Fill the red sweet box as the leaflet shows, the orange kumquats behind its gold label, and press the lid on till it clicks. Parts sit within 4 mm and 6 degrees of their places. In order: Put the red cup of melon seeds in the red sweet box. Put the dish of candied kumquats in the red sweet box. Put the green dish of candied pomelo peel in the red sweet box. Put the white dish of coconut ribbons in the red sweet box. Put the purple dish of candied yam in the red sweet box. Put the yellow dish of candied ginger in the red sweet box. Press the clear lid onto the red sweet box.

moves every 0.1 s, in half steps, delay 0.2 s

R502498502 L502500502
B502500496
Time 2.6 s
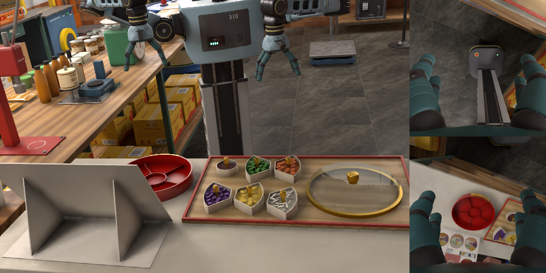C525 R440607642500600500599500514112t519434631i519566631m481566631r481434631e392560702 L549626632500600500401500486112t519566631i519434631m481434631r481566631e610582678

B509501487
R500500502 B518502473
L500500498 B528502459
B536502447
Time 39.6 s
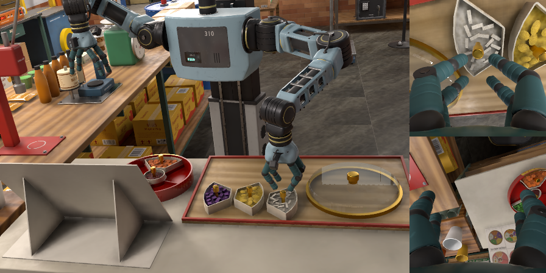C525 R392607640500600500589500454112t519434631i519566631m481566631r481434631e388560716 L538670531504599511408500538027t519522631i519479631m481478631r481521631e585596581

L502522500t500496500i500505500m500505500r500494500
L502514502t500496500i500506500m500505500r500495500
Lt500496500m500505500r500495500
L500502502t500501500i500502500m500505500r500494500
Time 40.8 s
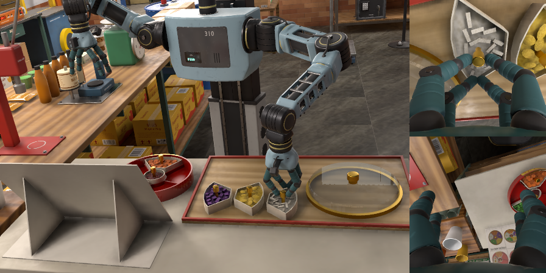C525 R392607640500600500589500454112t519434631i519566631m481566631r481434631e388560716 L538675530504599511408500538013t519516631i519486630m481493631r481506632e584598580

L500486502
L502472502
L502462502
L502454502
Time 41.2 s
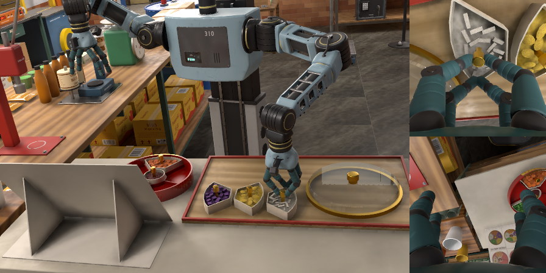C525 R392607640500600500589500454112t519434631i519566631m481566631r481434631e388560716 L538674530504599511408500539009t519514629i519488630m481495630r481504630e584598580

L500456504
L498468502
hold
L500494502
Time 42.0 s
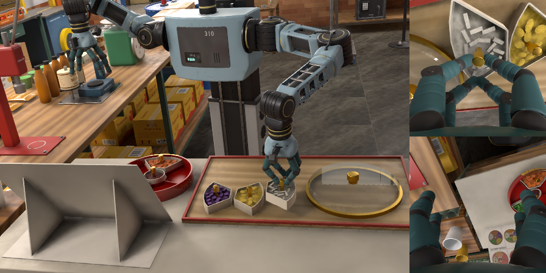C525 R392607640500600500589500454112t519434631i519566631m481566631r481434631e388560716 L538666531504599511408500538009t519514629i519488630m481495630r481504630e585595581

L498468502500498500500
L494460506500496500500
L478456513500484500500
L457458524500470500500
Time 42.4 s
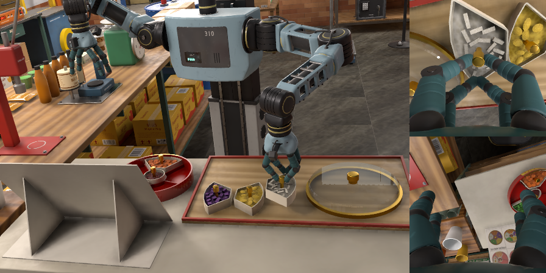C525 R392607640500600500589500454112t519434631i519566631m481566631r481434631e388560716 L538663531504599511407500538009t519514629i519488630m481495630r481504630e586595581

L429468535500452500500
L408480547500438500500
L392492554500426500500e463490479
L386496558500420500500
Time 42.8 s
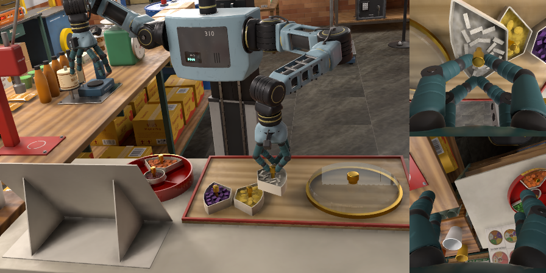C525 R392607640500600500589500454112t519434631i519566631m481566631r481434631e388560716 L530657534502599512402500520009t519514629i519488630m481495630r481504630e585593581

L384498560500418500500
L382498562500418502500
L382498562500418502500
L382498562500418502500i500542465
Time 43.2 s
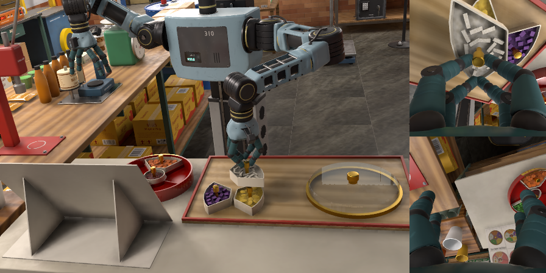C525 R392607640500600500589500454112t519434631i519566631m481566631r481434631e388560716 L511656544498599511403501474009t519514629i519488630m481495630r481504630e579592577

L384498562500418502500
L382498562500418502500
L382498560500418502500e419490481
L382498560500418502500
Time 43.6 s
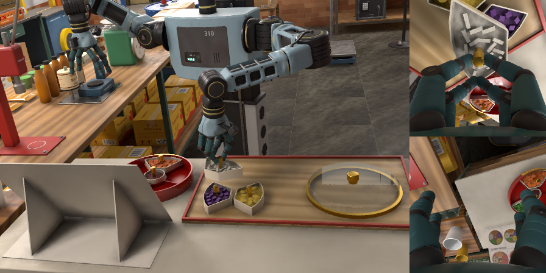C525 R392607640500600500589500454112t519434631i519566631m481566631r481434631e388560716 L491656554493599508426500433009t519514629i519488630m481495630r481504630e569592573

L384498560500418502500
L384498560500418502500
L384498560500418502500
L382498562500418502500
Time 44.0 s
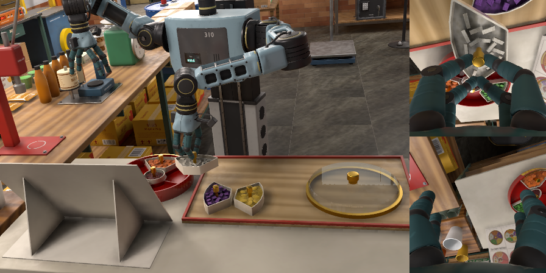C525 R392607640500600500589500454112t519434631i519566631m481566631r481434631e388560716 L470656564490599504465500406009t519514629i519488630m481495630r481504630e554591570

L382498562500418502500
L382498562500418502500
L382498560498418502500
L384500560498418502500
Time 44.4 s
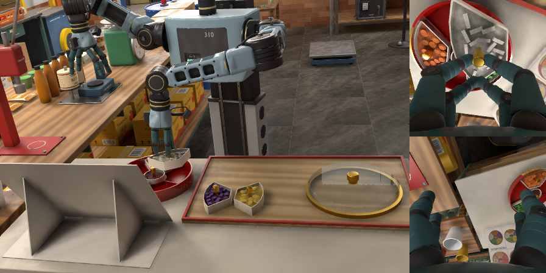C525 R391607640500600500589500454112t519434631i519566631m481566631r481434631e388560716 L447656575489599498518500402009t519514629i519488630m481495630r481504630e529590572

L388506556498422502500
L396514552498428502500
L416528543498442502500
L439540532498456504500
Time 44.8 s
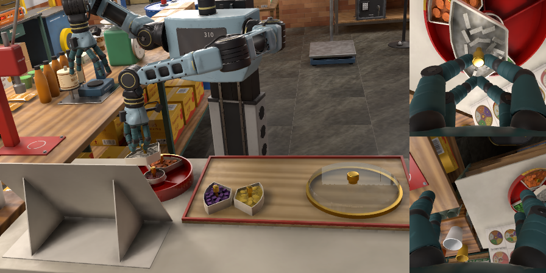C525 R391607640500600500589500454112t519434631i519566631m481566631r481434631e388560716 L430657583491599493556499417009t519514629i519488630m481495630r481504630e513590579

L467544517500474504500
L486538507t499472484
L500524500500496502500
hold
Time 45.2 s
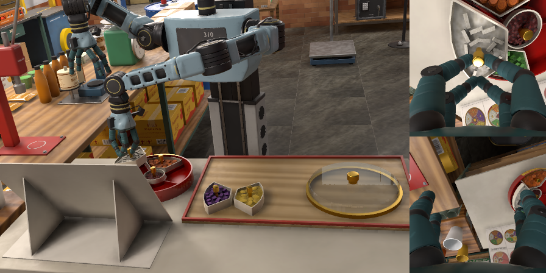C525 R391607640500600500589500454112t519434631i519566631m481566631r481434631e388560716 L420663589493599491574499433009t519514629i519488630m481495630r481504630e500595589

hold
hold
hold
hold
L504498500
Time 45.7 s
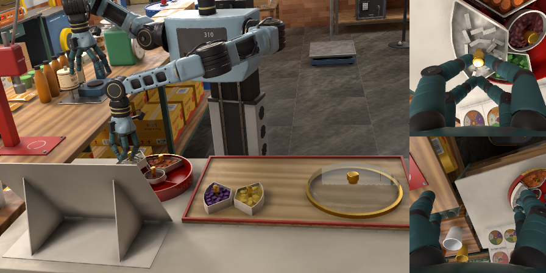C525 R391607640500600500589500454112t519434631i519566631m481566631r481434631e388560716 L419666588492599491575500434009t518514629i519488630m481495630r481504630e499596589

hold
L506498500
hold
L504498500
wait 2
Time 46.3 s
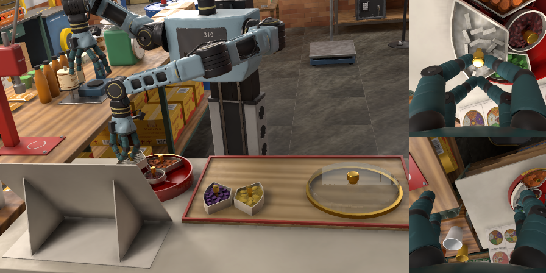C525 R391607640500600500589500454112t519434631i519566631m481566631r481434631e388560716 L420666588492599491575500434009t518514629i519488630m481495630r481504630e500596589

L504504502500498500500t501472484i500543464
L506510504500496500500
L506522504500494500500
L506532502
L504538502
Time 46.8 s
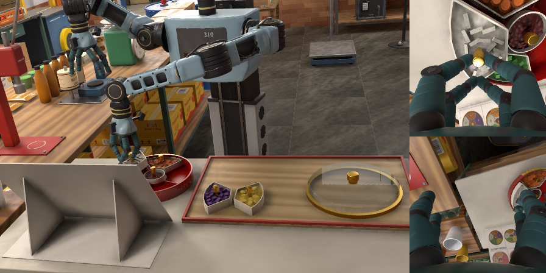C525 R391607640500600500589500454112t519434631i519566631m481566631r481434631e388560716 L420667588492599491576500435009t519514629i519488630m481495630r481504630e500597589

L504540502t500478489i500535475m500533475r500467474
L502534502t500492497i500514494m500513493r500487493
L502526500t500501500i500499500m500499500r500501500
Lt500503500i500497500m500497500r500503500
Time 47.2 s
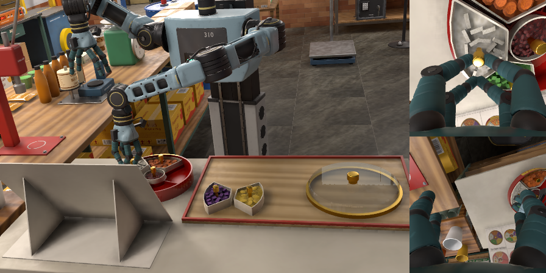C525 R391607640500600500589500454112t519434631i519566631m481566631r481434631e388560716 L420674588493599491577500436010t519514630i519488630m481495630r481504630e499600590

L504508500t500504500i500495500m500495500r500505500
Lt500508500i500492500m500488500r500513500
Lt500509501i500492500m500488500r500513500
Lt500503501i500496500
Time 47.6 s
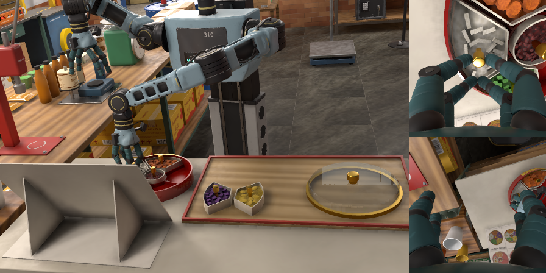C525 R392607640500600500589500454112t519434631i519566631m481566631r481434631e388560716 L420676588493599491577500436018t519518630i519484630m481491631r481508631e499602590

Lt500498501i500499501r500506500
Lm500497500
hold
L502492502t499500500i500499500r500501500
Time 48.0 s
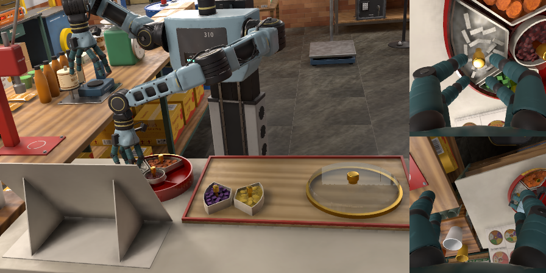C525 R391607640500600500589500454112t519434631i519566631m481566631r481434631e388560716 L420677588493599491577500436027t519522631i519479631m481480631r481520631e499602590

L502482502
L504464500
L508448498500502500500
L520438489500508500500
L539436475500516500500
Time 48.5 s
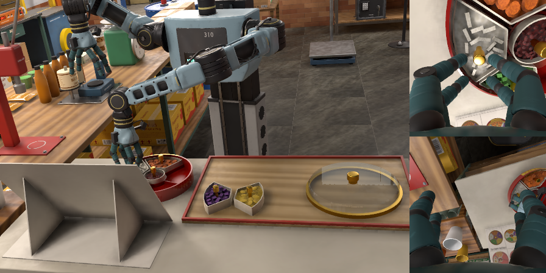C525 R391607640500600500589500454112t519434631i519566631m481566631r481434631e388560716 L420674588492599491577500436027t518521631i519478631m481479631r481521631e499600590

L568446454500528498500
L599464434502540498500
L621480418502550498500
L633492409502556498500e628482439
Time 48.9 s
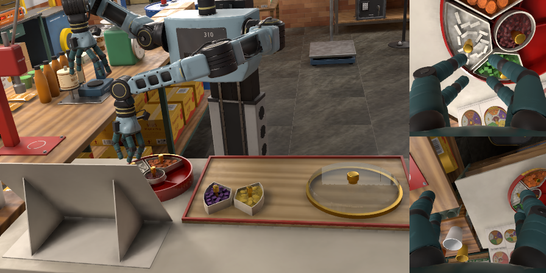C525 R391607640500600500589500454112t519434631i519566631m481566631r481434631e388560716 L425664585492599491571499430027t518522631i519478631m481479631r481521631e505594584

L640496407502560498500e630486451
L640500407502560498500e633496463
L640500407500560498500
L642502405500560498500
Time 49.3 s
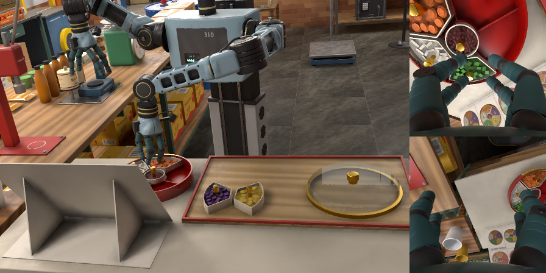C525 R392607640500600500589500454112t519434631i519566631m481566631r481434631e388561716 L446662570490599494547500412027t518522631i519478631m481479631r481521631e527591573

L638504405500560498500
L633510409500558500500
L615522424500550500500
L590536441498538500500
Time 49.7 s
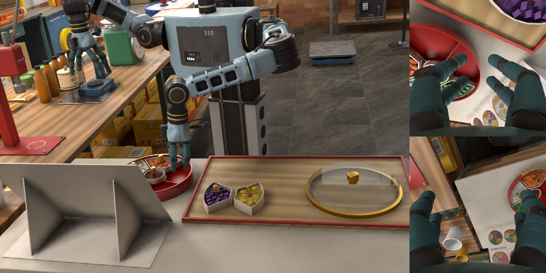C525 R392607640500600500589500454112t519434631i519566631m481566631r481434631e388560717 L468662554488599498513500401027t518522631i519478631m481479631r481521631e549592570

L557542462498524500500
L531540481
L512528492
L504516500
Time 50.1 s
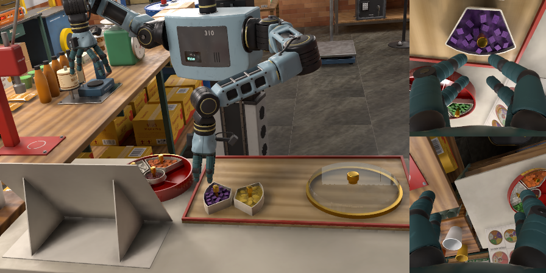C525 R392607640500600500589500454112t519434631i519566631m481566631r481434631e388560717 L485667543488599501488500401027t518522631i519478631m481479631r481521631e561595571

L502506502500500500500
L502500502
hold
hold
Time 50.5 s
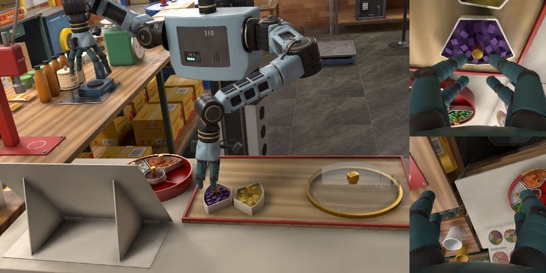C525 R392607640500600500589500454112t519434631i519566631m481566631r481434631e388560717 L486671542488599501487500401027t518522631i519478631m481479631r481521631e561596571

hold
hold
L500498502
hold
hold
L500500502
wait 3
L502508502t500495500i500505500m500504500r500496500
L502518502
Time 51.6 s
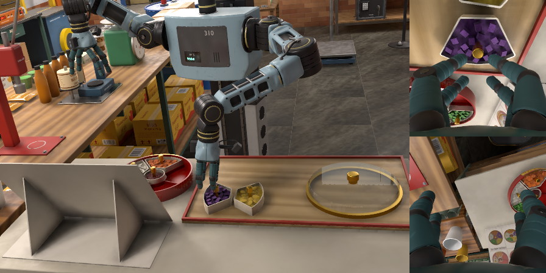C525 R392607640500600500589500454112t519434631i519566631m481566631r481434631e388560717 L486671542488599502487500401027t518522631i519478631m481479631r481521631e561596571

L502524502t500495500i500505500m500504500r500496500
L504522502t500495500i500505500m500504500r500496500
L502514502t500495500i500505500m500504500r500496500
L502508502t500497500i500505500m500504500r500496500
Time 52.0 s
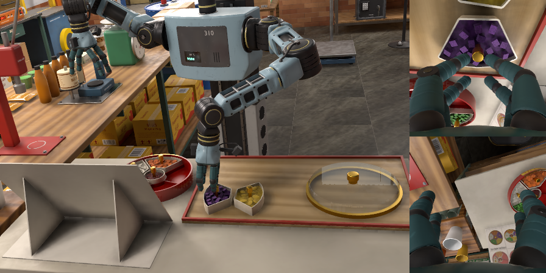C525 R392607640500600500589500454112t519434631i519566631m481566631r481434631e388560717 L486673542488599502487500401018t518517631i519483631m481482631r481518631e560597571

Lt500501500i500500499m500504500r500496500
Li500500499m500504500r500496500
Lm500504500r500496500
Lm500504500r500496500
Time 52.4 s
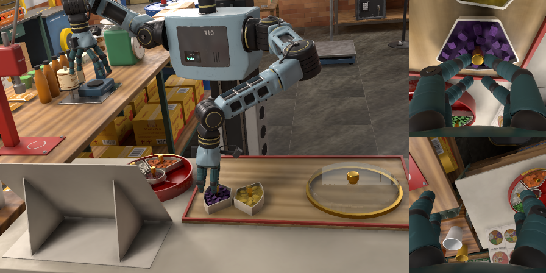C525 R392607640500600500589500454112t519434631i519566631m481566631r481434631e388560717 L486675543488599502487500401014t518515631i519485631m481487631r481513631e560598571

Li500499500m500504500r500496500
Lm500504500r500496500
Lm500504500r500498500
L502498502t500487495i500518493m500516492r500484492
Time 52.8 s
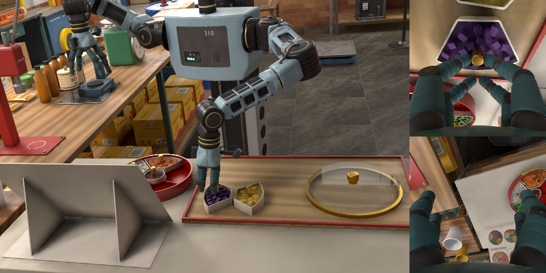C525 R392607640500600500589500454112t519434631i519566631m481566631r481434631e388560717 L486675542488599502487500401015t518516631i519484631m481491631r481509631e560598571

L502494502t501475487i500535480m500531478r500468478
L502486502t501472483i500539473m500535470r500463470
L502472502t500474484m500534471
L502460502t500474484i500539472m500535471r500464470
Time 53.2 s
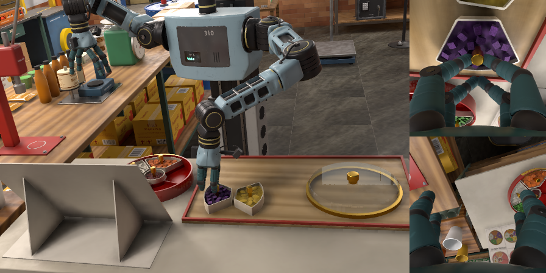C525 R392607640500600500589500454112t519434631i519566631m481566631r481434631e388560717 L486675543488599502487500401009t519512630i519487630m481495629r481505630e560598571

L502454502i500540471m500535470r500464469
L502456502t500472482i500542466m500538465r500461464
L500470500
L500484500m500538466r500461465
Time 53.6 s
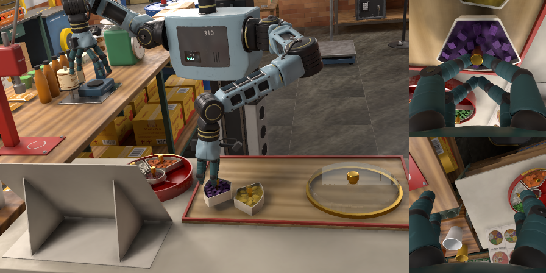C525 R392607640500600500589500454112t519434631i519566631m481566631r481434631e388560717 L486669543488599501487500401008t519511629i519487630m481496629r481505630e562596571

hold
hold
hold
L502490502
Re502498498 L502482502e498486500
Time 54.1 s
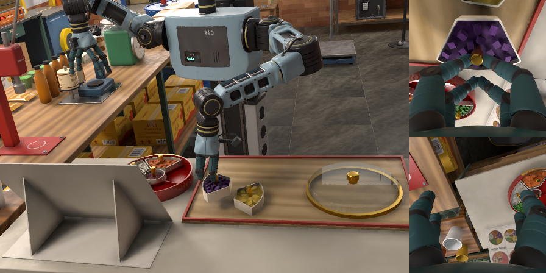C525 R392607640500600500589500454112t519434631i519566631m481566631r481434631e388560717 L486666542488599502487500401008t518511629i519487630m481496629r481505630e562595571

L502468502500502500500
L502460504500504500500
L498456508500516500500
L495458516500528500500
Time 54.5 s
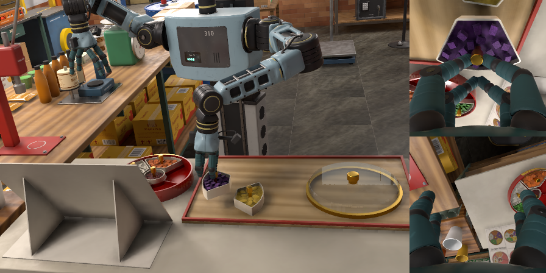C525 R392607640500600500589500454112t519434631i519566631m481566631r481434631e388560717 L486663543488599502486500401008t518511629i519487630m481496629r481505630e562593571

L491468524500546500500
L487480532500560498500
L485490535500572498500
L483496537500576500500
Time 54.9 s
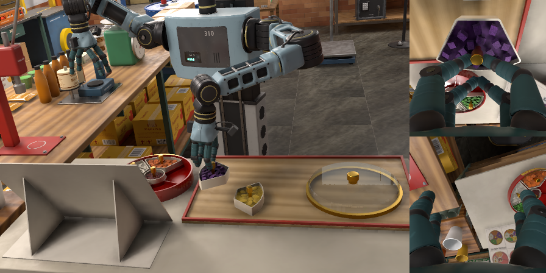C525 R392607640500600500589500454112t519434631i519566631m481566631r481434631e388560717 L485657545488599504469500405008t518511629i519487630m481496629r481505630e562591571

L483498537500578500500
L485500537500578500500
L485498539500578500500t500472483i501543465
L483498539500578500500
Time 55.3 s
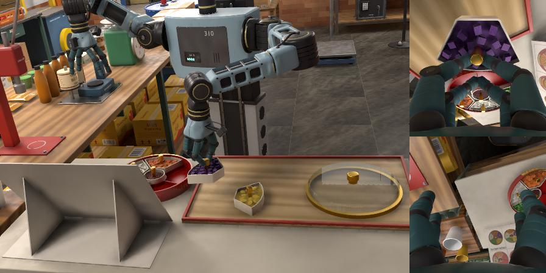C525 R392607640500600500589500454112t519434631i519566631m481566631r481434631e388560717 L482656551491599508431500428008t518511629i519487630m481496629r481505630e559591571

L483498539500578500500
L483498539500578500500e470496497
L485500539500576500500
L483498539500576500500
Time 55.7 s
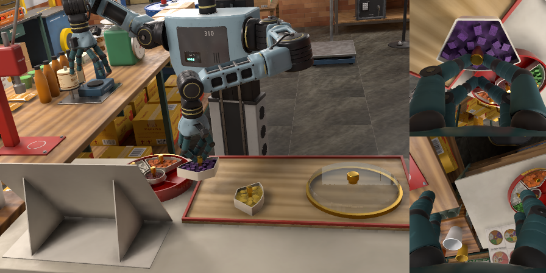C525 R392607640500600500589500454112t519434631i519566631m481566631r481434631e388560717 L479656558496599511406500466008t518511629i519487630m481496629r481505630e555592570

L483498539500578500500
L483498539502578500500
L483498539502578500500
L485500539500578500500
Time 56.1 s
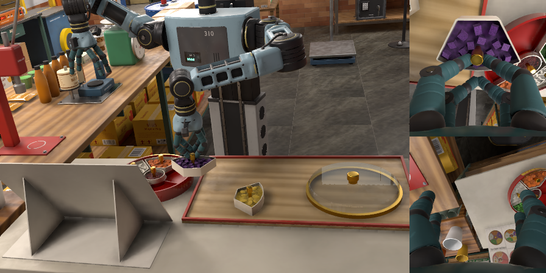C525 R392607640500600500589500454112t519434631i519566631m481566631r481434631e388560717 L476656564502599512401500511008t518511629i519487630m481496629r481505630e551591570

L485498539500578500500
L485498539500578502500
L485498539500578500500
L485498539500576500500
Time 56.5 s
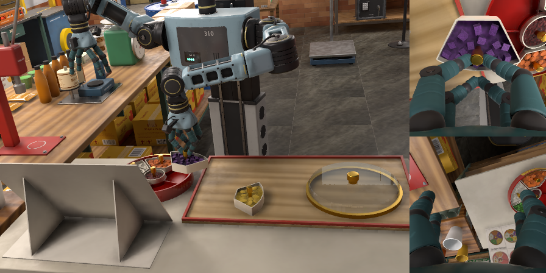C525 R392607640500600500589500454112t519434631i519566631m481566631r481434631e388560717 L473656571507599510416500554008t518511629i519487630m481496629r481505630e546592570

L483498539500576500500e470494503
L483500539500576502500e470494503
Re498500496 L485506537500574502500e470496505
L487514536500570500500
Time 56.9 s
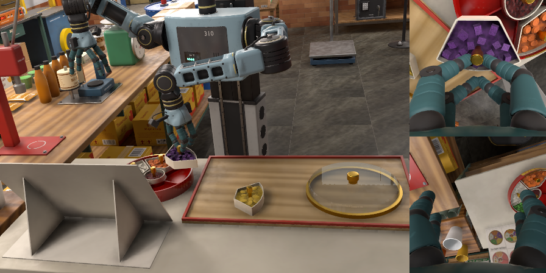C525 R391607640500600500589500454112t519434631i519566631m481566631r481434631e388559717 L469656578511599505453500588008t518511629i519487630m481496629r481505630e539591570

L491530530500556500500t500473484i501543464
L493540522500542500500
L497544514
L502538506500512500500
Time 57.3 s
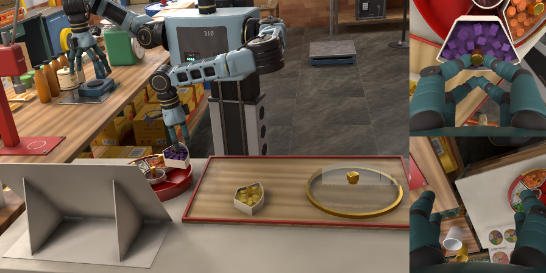C525 R391607640500600500589500454112t519434631i519566631m481566631r481434631e388560717 L467659582512599501485500599008t518511629i519487630m481496629r481505630e536592571

L504524502
hold
hold
hold
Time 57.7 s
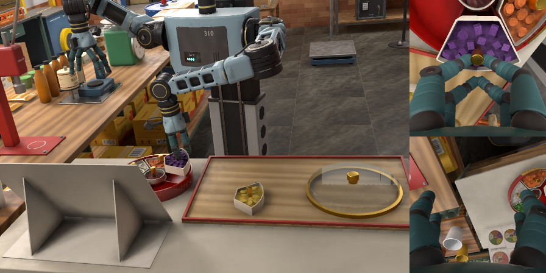C525 R391607640500600500589500454112t519434631i519566631m481566631r481434631e388560716 L467665583513599501492500600008t518511629i519487630m481496629r481505630e534595571

L502502500
L502510500500498500500
L502522500
L502532500
L504540500
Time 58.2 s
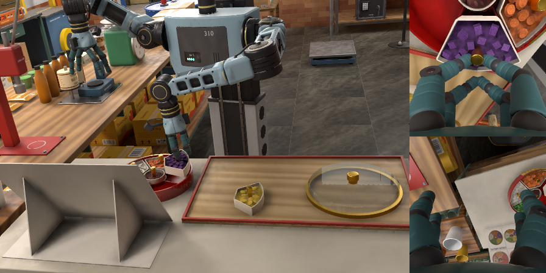C525 R391607640500600500589500454112t519434631i519566631m481566631r481434631e388560717 L467667583513599501492500600008t518511629i519487630m481496629r481505630e534595571

L502540500t500479489i501536475m500531476r500468475
L502534500t500492497i500514494m500512494r500488494
L502526502t500501500i500499500m500499500r500501500
L504516500t500503500i500497500m500497500r500503500
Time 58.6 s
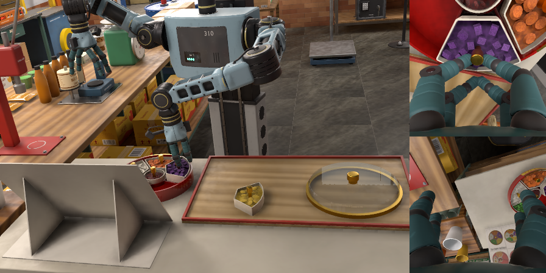C525 R391607640500600500589500454112t519434631i519566631m481566631r481434631e388560717 L467673583513599501492500600009t518512629i519487630m481496629r481505630e533598571

Lt500504500i500495500m500495500r500505500
Lt500508500i500492500m500488500r500512500
Lt500510501m500488501r500512501
Lt500505501i500497501m500490501
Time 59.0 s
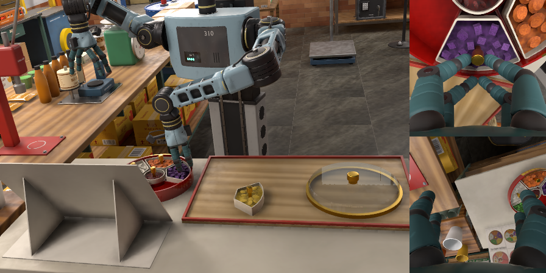C525 R391607640500600500589500454112t519434631i519566631m481566631r481434631e388560717 L467676583513599501492500600017t518516630i519483630m481492630r481509630e532600572

Lt500500501m500494501
hold
hold
Lr500501500
Lm500499500
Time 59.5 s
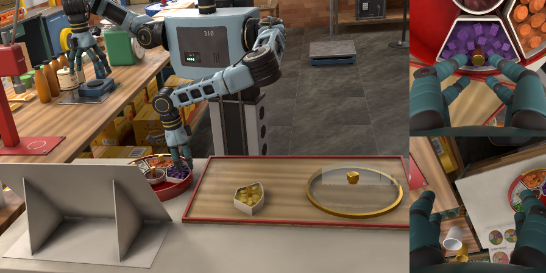C525 R391607640500600500589500454112t519434631i519566631m481566631r481434631e388560716 L467676583513599501492500600026t518521631i519479631m481480631r481520631e532600572

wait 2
L504488502t500501500m500499500r500501500
L504476500
L506456498
L510444494500496500500
L527438481500484502500
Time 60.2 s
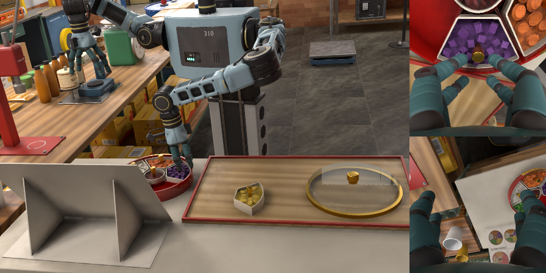C525 R391607640500600500589500454112t519434631i519566631m481566631r481434631e388560716 L467674583513599501491500600027t518521631i519479631m481479631r481521631e533599571

L547442464500470502500
L576456437500454502500
L601474418500440502500
L618488402500430502500
